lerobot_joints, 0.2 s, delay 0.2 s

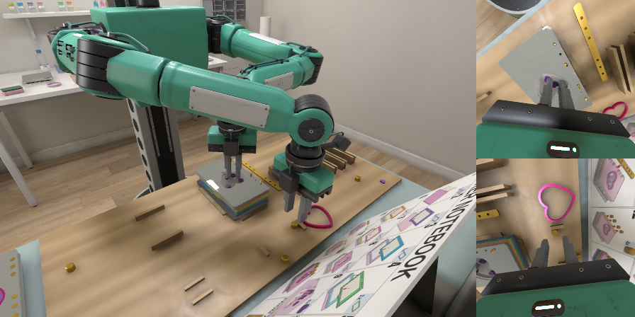R joints 95 2 -110 47 -73 79 -47, 761 -18 63, 1 0 -100, 100 -1 1, 27. L joints 82 11 -85 88 82 -93 34, 575 -45 67, 0 0 -100, 67 74 0, 12. Torso joints 552. Base. Camera 996 -348 449, -67 50 -55, 60 80 0
{"right_j1.pos": 94.9, "right_j2.pos": 2.3, "right_j3.pos": -110.0, "right_j4.pos": 46.9, "right_j5.pos": -73.4, "right_j6.pos": 78.5, "right_j7.pos": -47.4, "right_grip.pos": 25, "left_j1.pos": 82.2, "left_j2.pos": 11.3, "left_j3.pos": -84.9, "left_j4.pos": 88.2, "left_j5.pos": 82.0, "left_j6.pos": -93.3, "left_j7.pos": 34.4, "left_grip.pos": 11, "t1.pos": 551.7, "forward.pos": 0.0, "left.pos": 0.0, "turn_left.pos": 0.0}

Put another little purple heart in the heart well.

{"right_j1.pos": 94.9, "right_j2.pos": 2.3, "right_j3.pos": -110.0, "right_j4.pos": 46.9, "right_j5.pos": -73.4, "right_j6.pos": 78.5, "right_j7.pos": -47.4, "right_grip.pos": 25, "left_j1.pos": 82.2, "left_j2.pos": 11.3, "left_j3.pos": -84.9, "left_j4.pos": 88.2, "left_j5.pos": 82.0, "left_j6.pos": -93.3, "left_j7.pos": 34.4, "left_grip.pos": 25, "t1.pos": 551.6, "forward.pos": -0.1, "left.pos": -0.1, "turn_left.pos": 0.0}
